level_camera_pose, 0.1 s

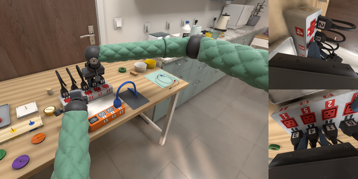R -227 442 668, -22 93 28, -78 1 -63, 34. L -275 449 551, -32 34 88, -12 -94 31, 0. Camera 511, 2 59 81, 100 -4 0
R443610417478593528422501437034 L431612388468534588488406531000

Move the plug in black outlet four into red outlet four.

R444610417477593528423500436016 L431617389469538587487407535000
